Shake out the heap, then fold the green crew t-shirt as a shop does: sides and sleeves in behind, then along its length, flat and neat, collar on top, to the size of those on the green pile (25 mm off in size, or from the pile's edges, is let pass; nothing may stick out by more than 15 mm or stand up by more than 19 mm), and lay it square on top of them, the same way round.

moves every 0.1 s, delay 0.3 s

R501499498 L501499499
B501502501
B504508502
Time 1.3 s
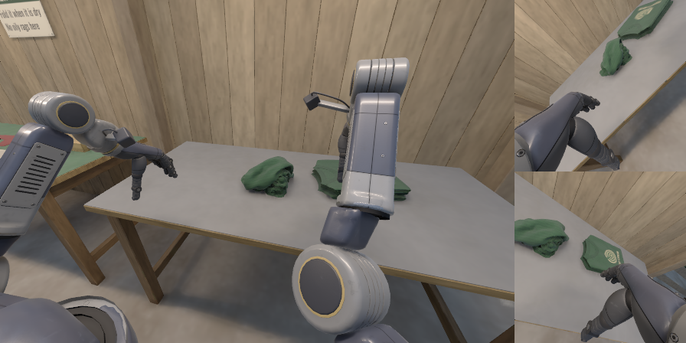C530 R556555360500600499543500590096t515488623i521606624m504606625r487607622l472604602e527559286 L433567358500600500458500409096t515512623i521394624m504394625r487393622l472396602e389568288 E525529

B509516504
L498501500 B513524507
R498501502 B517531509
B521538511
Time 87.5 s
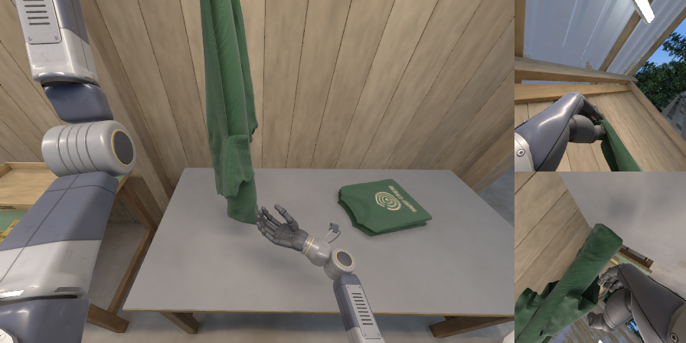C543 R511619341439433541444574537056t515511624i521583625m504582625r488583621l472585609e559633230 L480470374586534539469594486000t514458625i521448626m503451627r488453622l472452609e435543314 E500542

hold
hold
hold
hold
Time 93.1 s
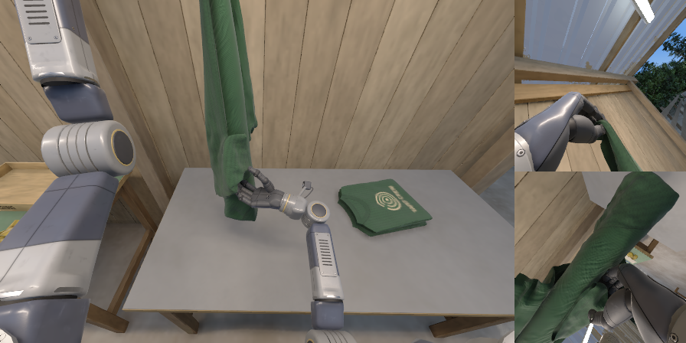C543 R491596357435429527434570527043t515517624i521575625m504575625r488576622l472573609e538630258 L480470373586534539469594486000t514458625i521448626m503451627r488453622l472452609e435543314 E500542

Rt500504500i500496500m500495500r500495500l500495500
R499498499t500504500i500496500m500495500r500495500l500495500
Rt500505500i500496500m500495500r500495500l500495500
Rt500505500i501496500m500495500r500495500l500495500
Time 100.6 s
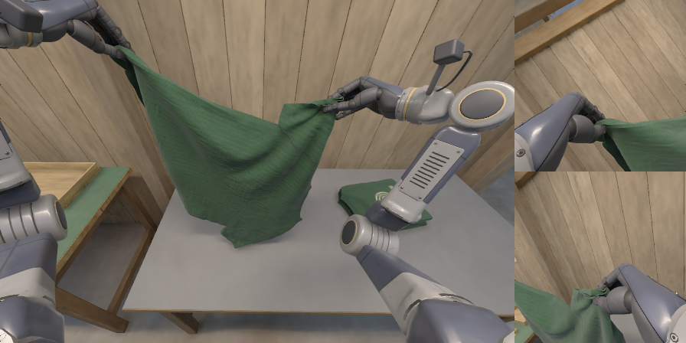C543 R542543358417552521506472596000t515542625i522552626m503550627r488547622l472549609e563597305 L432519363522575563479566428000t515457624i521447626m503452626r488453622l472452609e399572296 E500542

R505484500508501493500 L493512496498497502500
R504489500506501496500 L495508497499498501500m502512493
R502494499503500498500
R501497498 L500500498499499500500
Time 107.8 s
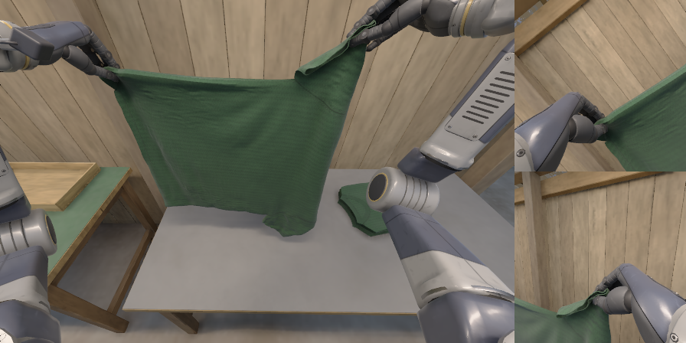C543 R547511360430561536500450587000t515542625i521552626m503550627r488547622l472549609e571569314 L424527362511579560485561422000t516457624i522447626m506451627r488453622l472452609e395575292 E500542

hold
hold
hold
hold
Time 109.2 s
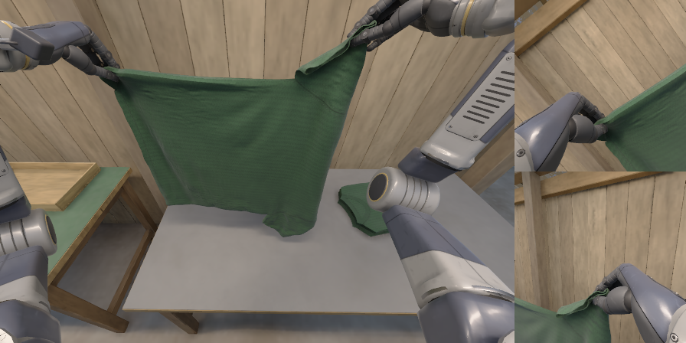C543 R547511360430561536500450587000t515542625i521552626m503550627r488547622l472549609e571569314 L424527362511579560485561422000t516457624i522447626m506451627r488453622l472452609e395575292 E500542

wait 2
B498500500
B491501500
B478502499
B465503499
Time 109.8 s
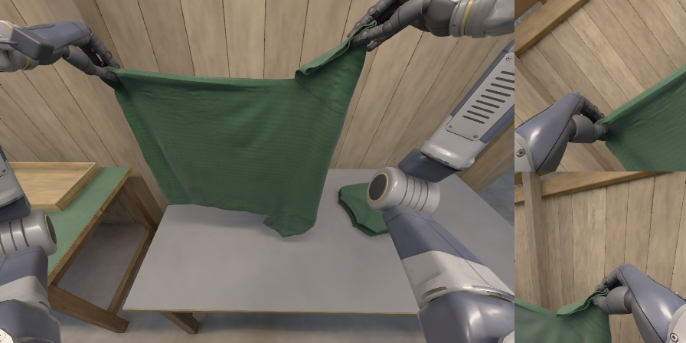C543 R547511360430561536500450587000t515542625i521552626m503550627r488547622l472549609e571569314 L424527362511579560485561422000t516457624i522447626m506451627r488453622l472452609e395575292 E500542

B453503499
B445504499
B441504499
B440504499
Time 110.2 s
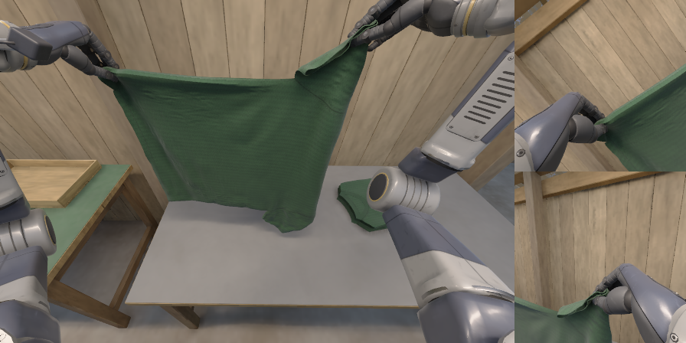C543 R547512359430562535500451587000t515542625i521552626m503550627r488547622l472549609e571569310 L424528360511579560485561422000t516457624i522447626m506451627r488453622l472452609e395575288 E500542

B442504499
B448504498
B456504499
B467503499
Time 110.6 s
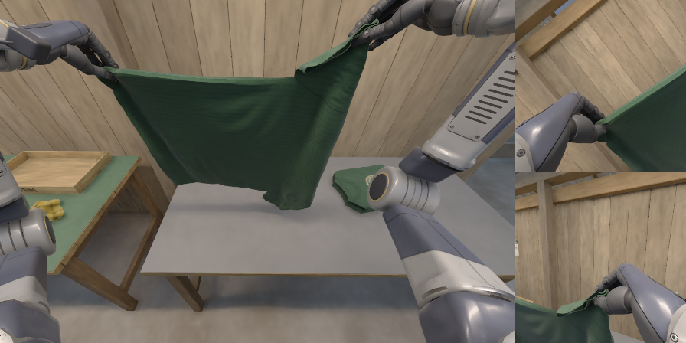C542 R547511360430561536500450586000t515542625i521552626m503550627r488547622l472549609e572569315 L423527361511579561485562423000t516457624i522447626m506451627r488453622l472452609e395575293 E500542

B480502500
B492500500
hold
hold
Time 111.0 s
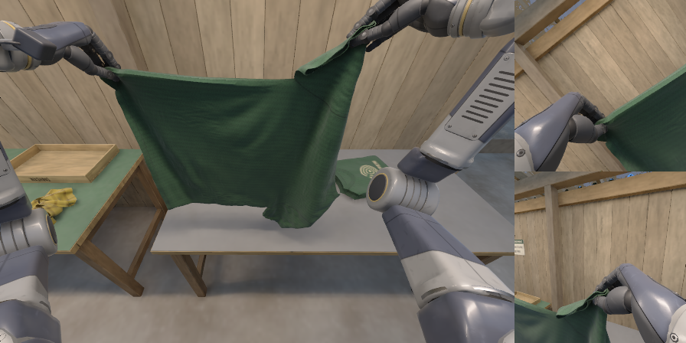C542 R547511361430561536500450587000t515542625i521552626m503550627r488547622l472549609e571570315 L424527362511579561485562423000t516457624i522447626m506451627r488453622l472452609e395576294 E500542

hold
hold
hold
hold
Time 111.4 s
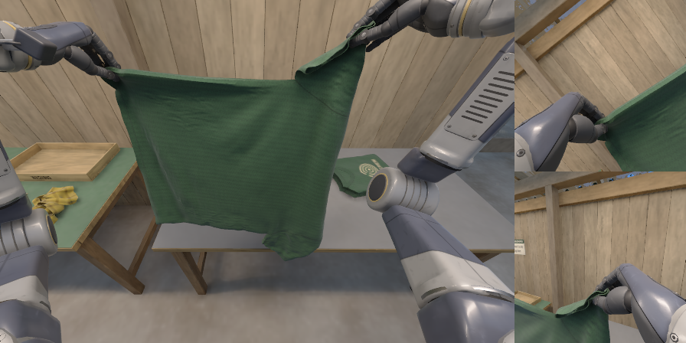C543 R547512361430562536501450587000t515542625i521552626m503550627r488547622l472549609e571569313 L424528362511579560485561422000t516457624i522447626m506451627r488453622l472452609e395576292 E500542

hold
hold
hold
L501499499
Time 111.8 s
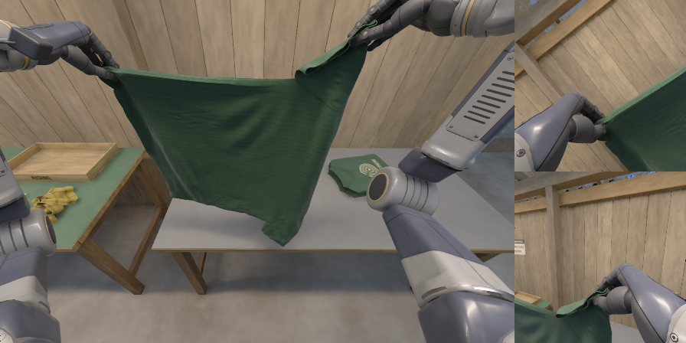C543 R547511360430561536500450587000t515542625i521552626m503550627r488547622l472549609e572569314 L424527361511579561485562423000t516457624i522447626m506451627r488453622l472452609e395575292 E500542

hold
hold
R501499495 L500499496
R501503492 L501500492
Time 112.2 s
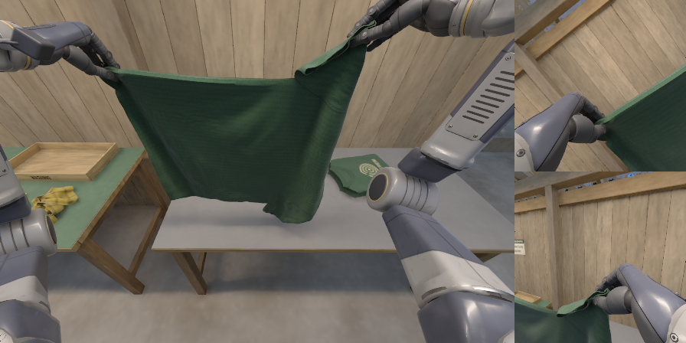C543 R547511360430561536500450587000t515542625i521552626m503550627r488547622l472549609e571569313 L424527362511579560485561422000t516457624i522447626m506451627r488453622l472452609e395575291 E500542

R502507487 L502502485
R504512479e512515494 L503504477
R505517472e524523488 L504506469
R506522467e529527483 L505509463
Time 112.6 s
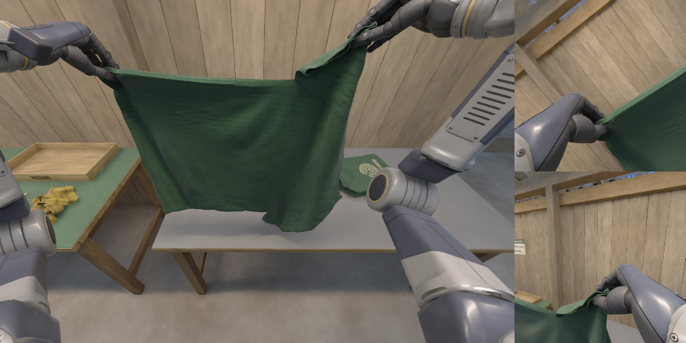C543 R547512359430561536500450587000t515542625i521552626m503550627r488547622l472549609e572570314 L424527360511579560485562423000t516457624i522447626m506451627r488453622l472452609e395576292 E500542

R506526465e532529478 L506513462
R506529467e531531474 L507516465
R507530471e527531471 L506517469
R507531475e522532469 L506519475
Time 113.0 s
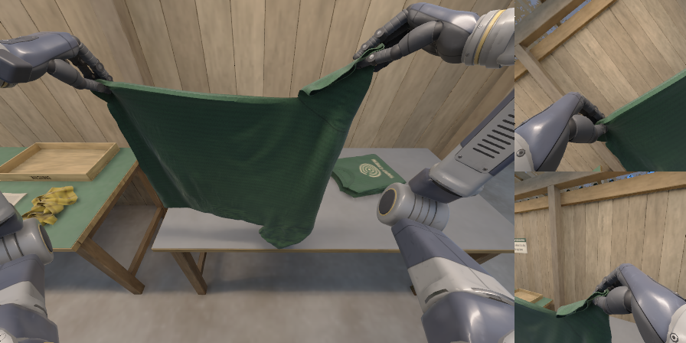C543 R549519348430561536501450586000t515542625i521552626m503550627r488547622l472549609e580579309 L425530348511579561486562423000t516457624i522447626m506451627r488453622l472452609e393579288 E500542

R507532478e512533471 L506520479e497518483
R507533481e501534475 L508524482e495520477
R507534483 L508527483e501525479
R508537485 L508531484
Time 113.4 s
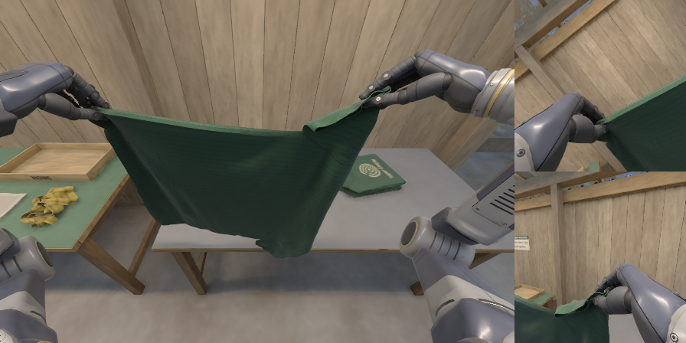C543 R552533336430561536501450586000t515542625i521552626m503550627r488547622l472549609e592593297 L428538335511579561486562423000t516457624i522447626m506451627r488453622l472452609e392587283 E500542

R509539486 L508534486
R509540487 L508537488
R509540489 L508538490
R509541490 L508538492
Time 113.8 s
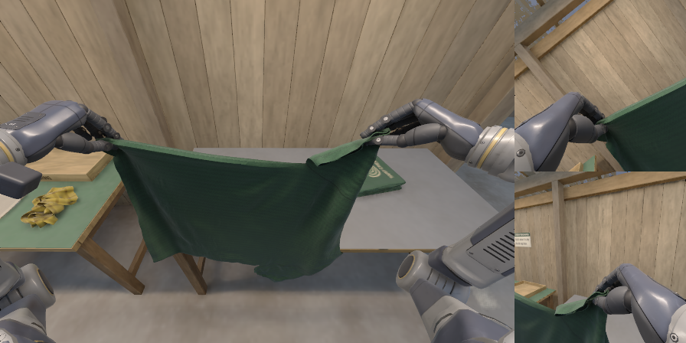C543 R555549329429561536501450586000t515542625i521552626m503550627r488547622l472549609e590609285 L431551328511579561486562423000t516457624i522447626m506451627r488453622l472452609e393598274 E500542

R508541492 L507538494
R507541494 L505537496498500500500
R506541496 L504535498497500501500
R505541498 L503535499497500501500
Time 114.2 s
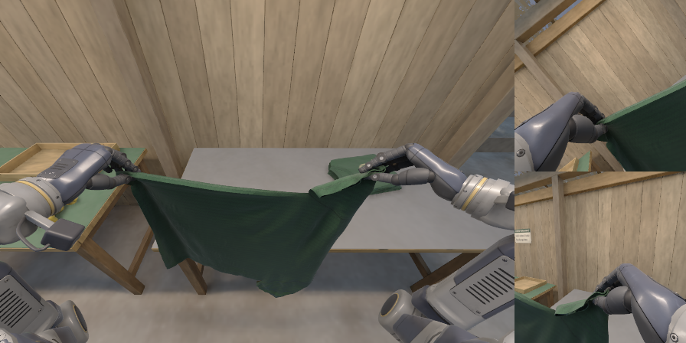C543 R559567324429561536501450586000t515542625i521552626m503550627r488547622l472549609e579624270 L435568324511579561486562423000t516457624i522447626m506451627r488453622l472452609e406618263 E500542

R504540499 L503536499497500501500
R504540499 L503536499496500501500
R504541499 L503536499496500501500
R503541499 L502536499496499501500
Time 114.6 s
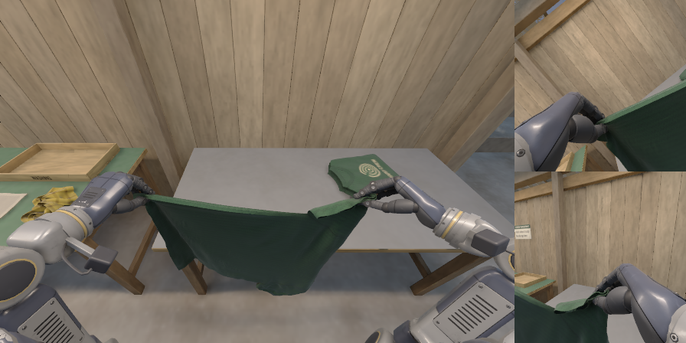C543 R561585323429561536501450587000t515542625i521552626m503550627r488547622l472549609e565632255 L437584324511581558485559421000t516457624i522447626m506451627r488453622l472452609e428631250 E500542

R502540499 L502536499496499500500
R502536499 L501533499497500500500
R501531499 L500528499498500501500
R500524499 L500521499498500501500
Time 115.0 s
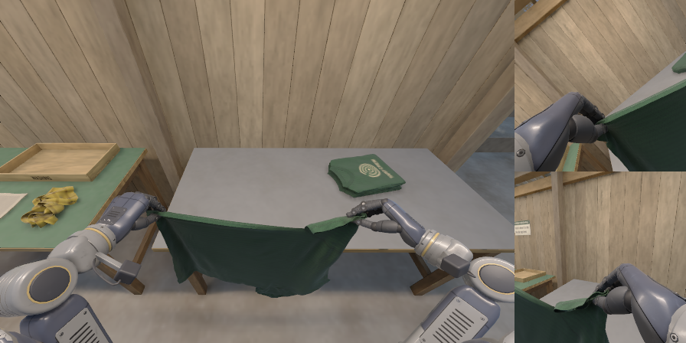C543 R562604323429561536501450587000t515542625i521552626m503550627r488547622l472549609e554634244 L438600324509584553485554417000t516457624i522447626m506451627r488453622l472452609e450634239 E500542

R500516499 L500514499
R500507499 L499507499499500500500
R500502499
hold
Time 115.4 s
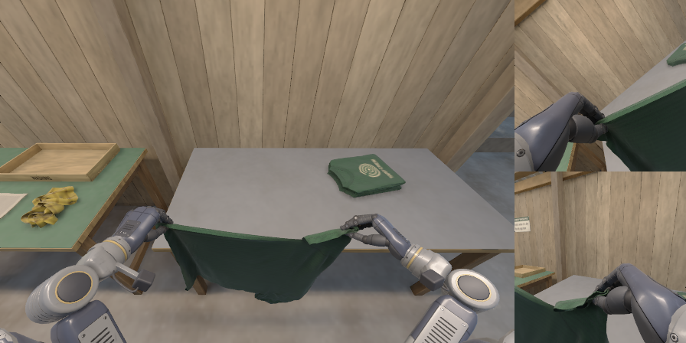C543 R563618323429561536501450587000t515542625i521552626m503550627r488547622l472549609e548634238 L438613324509586550484551415000t516457624i522447626m506451627r488453622l472452609e463632232 E500542

L500499498
hold
hold
hold
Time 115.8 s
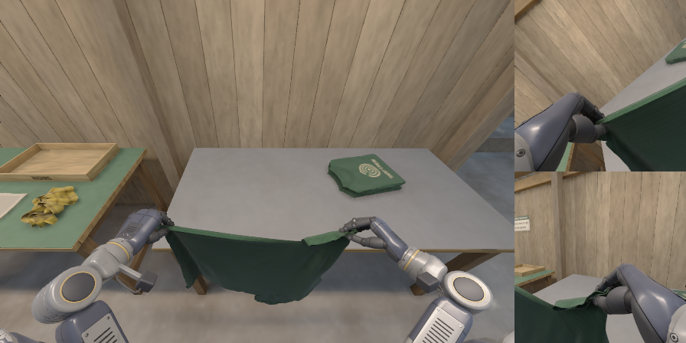C543 R563621323429561536500450587000t515542625i521552626m503550627r488547622l472549609e548634237 L438615324509587549484550415000t516457624i522447626m506451627r488453622l472452609e465631231 E500542

L499499499
R499499499 L498499500
hold
hold
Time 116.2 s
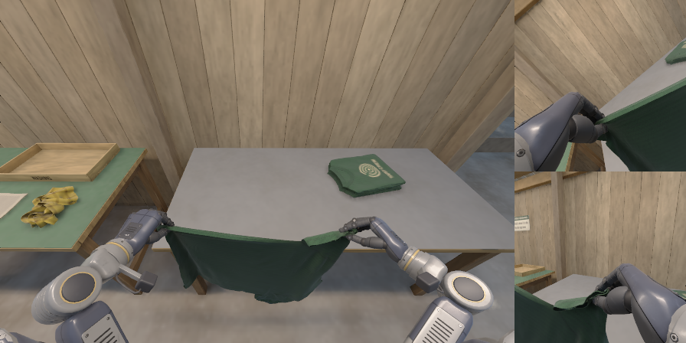C543 R563620323429561536500450587000t515542625i521552626m503550627r488547622l472549609e548634237 L438615324509587549484550415000t516457624i522447626m506451627r488453622l472452609e465631231 E500542

hold
hold
hold
R500501499 L500501498
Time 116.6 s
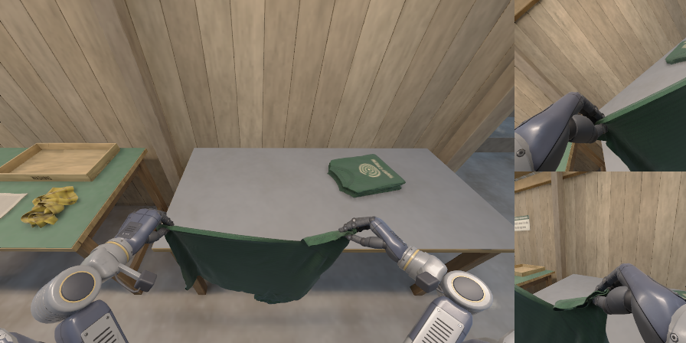C543 R563620323429561536500450587000t515542625i521552626m503550627r488547622l472549609e548634237 L438615324509587549484550415000t516457624i522447626m506451627r488453622l472452609e464631231 E500542

R500505499e500507500 L500506498e501507500
R500512499e500514501 L499512499e499515501
R500517499e500519500 L499518499e500519501
R500522499e499520499 L500523499e503519498
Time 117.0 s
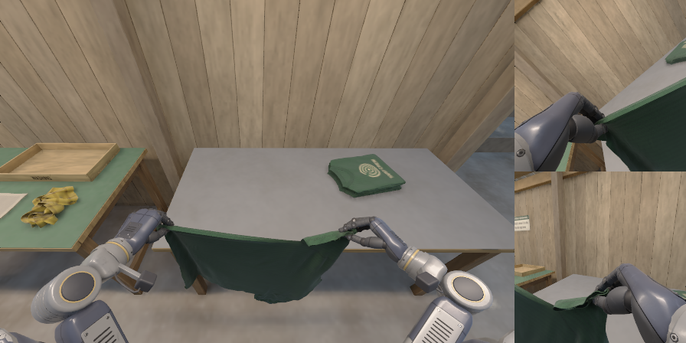C543 R563621323429561536500450587000t515542625i521552626m503550627r488547622l472549609e548634237 L438615324509587549484550415000t516457624i522447626m506451627r488453622l472452609e465631231 E500542

R499524498e498520498 L500524499e504519497
R501521498e499520499 L500521498e502519499
R500519499e500520500 L499519498e500520500
R500519499e500520500 L499519499e499520500
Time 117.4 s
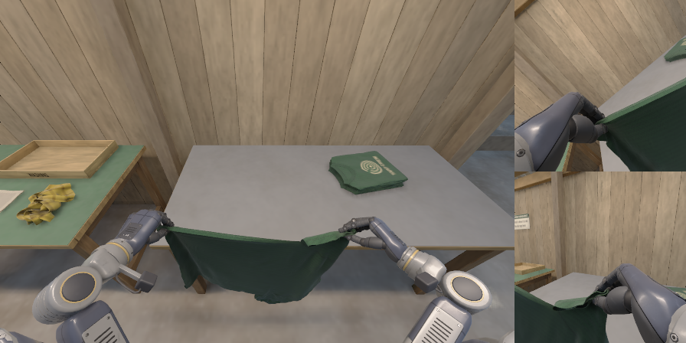C543 R563621324429561536500450587000t515542625i521552626m503550627r488547622l472549609e547634237 L438616324509587549484550415000t516457624i522447626m506451627r488453622l472452609e466631231 E500542

R500518499e500520500 L500518499e499520501
R500518499e500520501 L500518499e499520501
R500518499e500520500 L499519499e500520500
R500519499e500520500 L500519499e500520499
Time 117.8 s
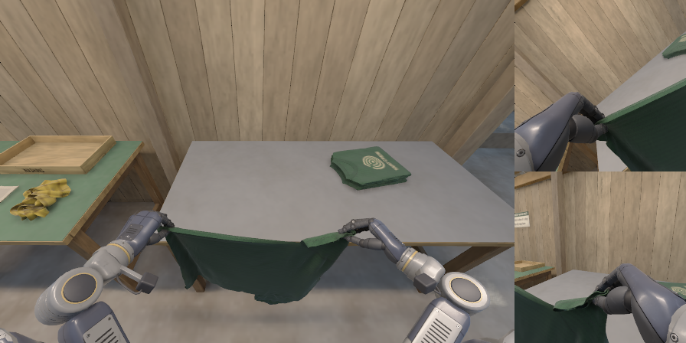C543 R563622323429561536501450587000t515542625i521552626m503550627r488547622l472549609e547634237 L438617324509587549484550415000t516457624i522447626m506451627r488453622l472452609e466631230 E500542

R499518499e500520500 L500519498e499520500
R500519499e500520500 L499519499e499520500
R500519499e500520500 L499519499e500520500
R500518499e500520500 L500518499e499520500
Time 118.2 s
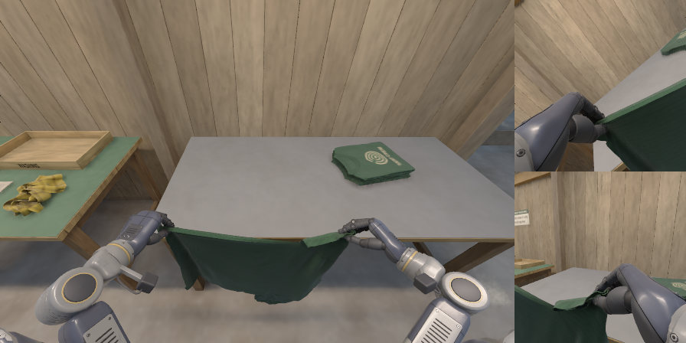C543 R563622323429561536500450587000t515542625i521552626m503550627r488547622l472549609e547634237 L438617324509587549484550415000t516457624i522447626m506451627r488453622l472452609e466631230 E500542

R500518499e500520500 L500518499e499520500
R500515499e501520501 L499515499e497521502
R500510499e502518502 L499510499e494520503
Re502510502 Le495511502
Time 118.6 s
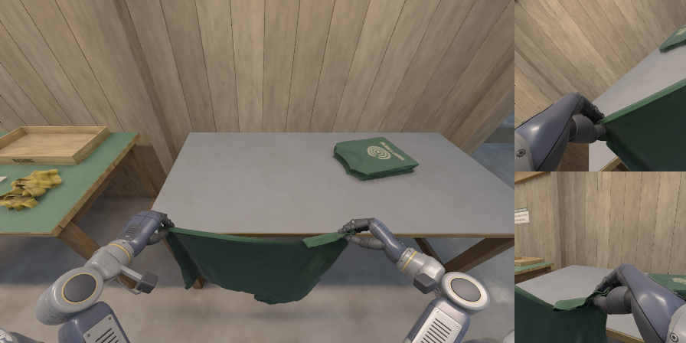C543 R563622323429561536501450587000t515542625i521552626m503550627r488547622l472549609e547634237 L438617324509587549484550415000t516457624i522447626m506451627r488453622l472452609e466631230 E500542

L500500499
hold
hold
hold
